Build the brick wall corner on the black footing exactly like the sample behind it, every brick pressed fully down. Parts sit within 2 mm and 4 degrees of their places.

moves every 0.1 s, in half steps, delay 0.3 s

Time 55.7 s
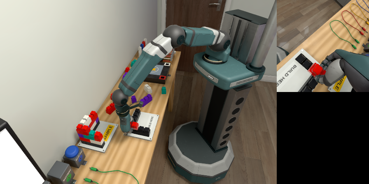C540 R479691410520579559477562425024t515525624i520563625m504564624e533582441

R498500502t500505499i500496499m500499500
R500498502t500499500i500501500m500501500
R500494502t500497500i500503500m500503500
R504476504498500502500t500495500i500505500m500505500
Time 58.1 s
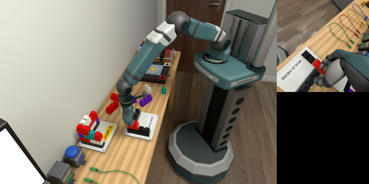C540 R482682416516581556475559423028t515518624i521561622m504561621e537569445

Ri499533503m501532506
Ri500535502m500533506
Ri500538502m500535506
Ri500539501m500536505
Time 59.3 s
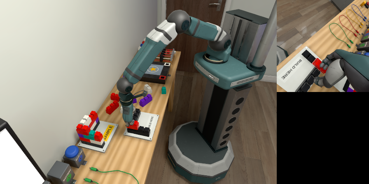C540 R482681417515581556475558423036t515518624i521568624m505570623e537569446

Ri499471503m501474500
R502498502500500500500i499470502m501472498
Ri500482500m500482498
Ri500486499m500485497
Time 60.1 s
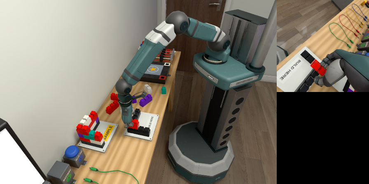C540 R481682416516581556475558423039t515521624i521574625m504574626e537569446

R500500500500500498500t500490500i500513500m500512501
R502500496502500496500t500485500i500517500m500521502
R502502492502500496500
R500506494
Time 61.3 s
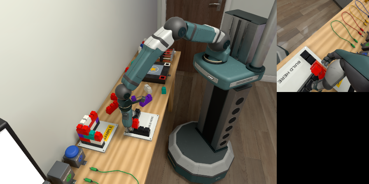C540 R481690415518580557476560424067t515506624i521587625m504588625e535575444

hold
R498512498
R496522494
R496518486
R494506478
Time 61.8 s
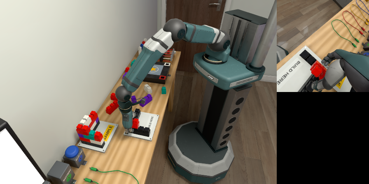C540 R481691415518580557476560424067t515506624i521587625m504588625e534577443

R494498476
R494496478
R496498488
Rt500503500
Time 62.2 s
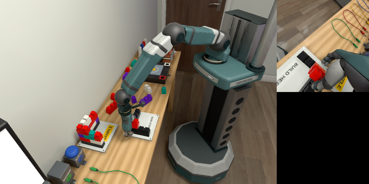C540 R480694412518580558476560424068t515505624i521587625m504588625e534580442

hold
hold
R500478502t500504501
R502454506t500503500i500493500m500494500
R504436510t500501500i500488500m500488500
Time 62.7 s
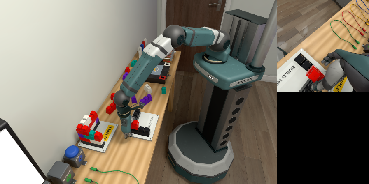C540 R479693410518580557476560424069t515504624i521587625m504588625e534581441

R504430514i500493500m500492500
R508438522t500508500m500500499
R513454532t500505500i500497500m500496500
R513480534t500502500i500499500m500499500
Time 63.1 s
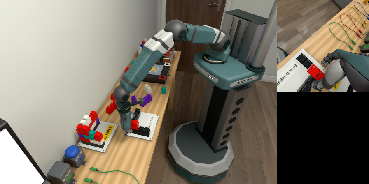C540 R480683411517580557476560424058t515507624i521579625m504580625e537572443

R510506528t500507500i500493500m500494500
R506520516t500505500i500498500m500498500
R502522506i500499500m500498500
R500522502i499500500
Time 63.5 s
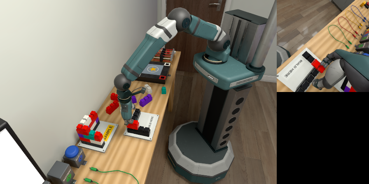C540 R482675416517580557476560424051t515511624i521577625m504578625e539565446

R500520500t500508499i500495499m500497499
R500512500t500502500i500501500m500501500
Rm500503501
Ri500506501m500505502
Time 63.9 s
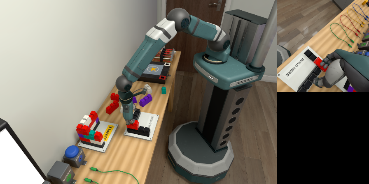C540 R482680418518580557476560424043t516516624i521573625m504574625e538567447

Rm500505502
Ri501506501m500505502
R500508500i501507501m500506502
R500518496
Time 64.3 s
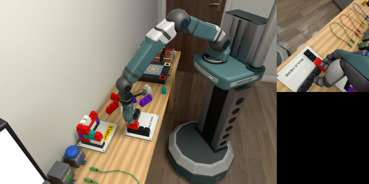C540 R482680418517580557476560424039t515518624i521572625m504573624e538567446

R498528494i500508501m500507502
R500534496
R500536500i500511502m500510503
R500526502i500513502m500511503
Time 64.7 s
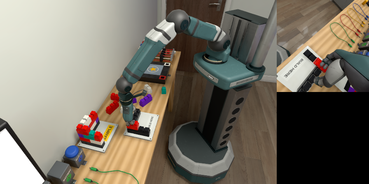C540 R482682417517580557476560423037t515518624i521570624m504570624e537569446

Ri500515502m499514504
Ri500517502m499516504
Ri500519502m499518504
R502516506t500496500i500524501m499523503
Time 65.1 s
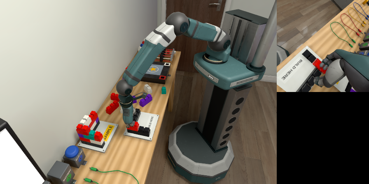C540 R482684417517581557475559423035t515518624i521568624m504568624e536570445

R498496514502494496500t500495500i500528501m499527503
R492476526502484498500i500529500m499528502
R483478550498460504500i500525499m499523501
R477490574498436510500
R477496584498422514500i500500499m500503499
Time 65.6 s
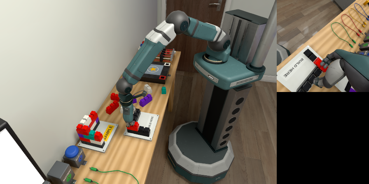C540 R482680420514580558480560422057t515514624i521585626m504587626e537567447

R477502584502416514500i499493500m501489500
R479500576506412510500i500485501m501484500
R479500574510412504500i500486501m500486500
R477500576512414496500m500492499
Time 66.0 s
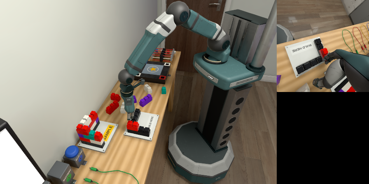C540 R475679436476580555517559421067t515513624i521595624m504595626e539560455

R473504576512418488500i500495500
R473514576510424484500i500498500
R475526570506430482500m500499500
R483540550502444486500
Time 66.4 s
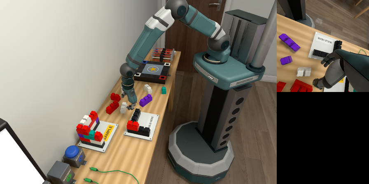C540 R470679451448578535561562451053t515513624i521581625m504581625e537558463

R490546526500462492500
R498532508500480496500
hold
hold
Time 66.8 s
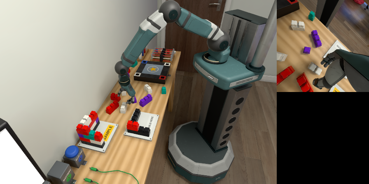C540 R466687461446583515581556482052t516513624i521581625m504580625e531565468

R500500500
R498504500
R496524500
R494546500t500505500i500495500m500495500
R496556502
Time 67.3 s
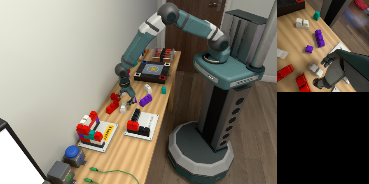C540 R466689461446583513582555484052t516513624i521581625m504580625e530566468

R498554500i500495500m500495500
R502542500t499504500i500495500m500495500
R500528500t499504500i500495500m500495500
Ri500495500m500495500
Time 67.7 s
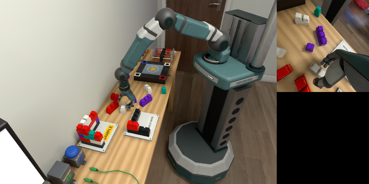C540 R465698461446583514582555484045t516517624i521577625m504576625e526574467

R500504500t500504500i500495500m500495500
Rt500504500i500495500m500495500
Rt500499500i500495500m500495500
Rt500501500i500499500m500499500
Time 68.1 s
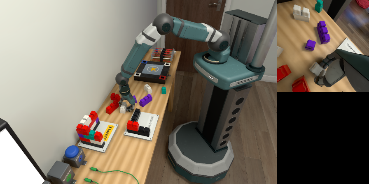C540 R465703461446583513582555484035t515521624i521571625m504571625e525576467

Rt501509498i500496499m500499499
Rt502518496i500492497m500497498
Rt502521495i499488497m500495498
Rt501516496i499489497m500494498
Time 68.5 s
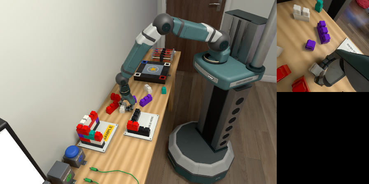C540 R465703461446583513582555484032t515520625i521567626m504567626e525576467

Rt501516496i499487496m500493498
Rt501516496
Ri500487496
R500494500t501517495
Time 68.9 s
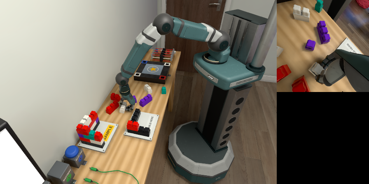C540 R465703461446583513582555484025t515526624i521566625m504567625e525576467

R500468500500508504500
R502436496500518508500
R508408486496538520500
R516396472489556534500
